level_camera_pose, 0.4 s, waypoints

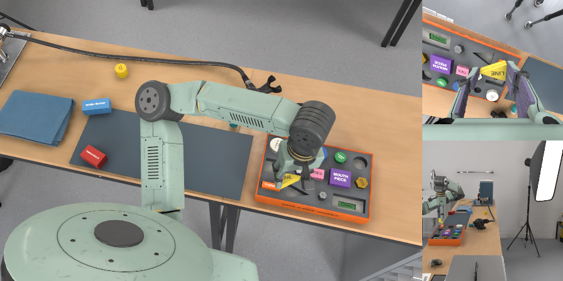R 174 881 363, 0 100 -1, -99 0 -11, 53. Camera 1000, -2 89 46, 100 2 0
R543720341500600499401500489053

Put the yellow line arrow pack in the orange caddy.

R550722338500600500402500518043
